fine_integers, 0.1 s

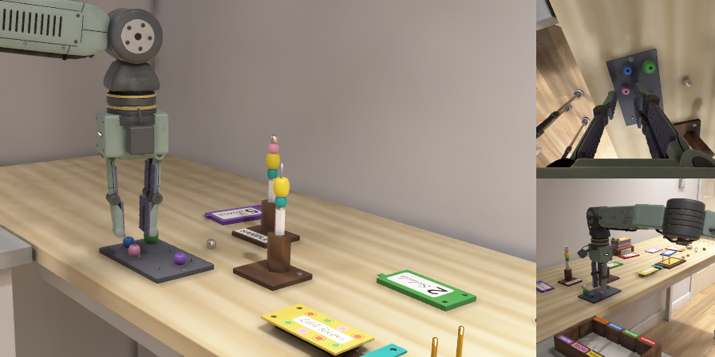R 728 38 57, 0 0 -100, 72 -70 0, 27. Camera -115 -447 343, 92 32 -23, 34 -94 3
72790,3777,5709,28904,12248,-16,2740

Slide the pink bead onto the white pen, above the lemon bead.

72791,3777,5109,28906,12242,-13,2740
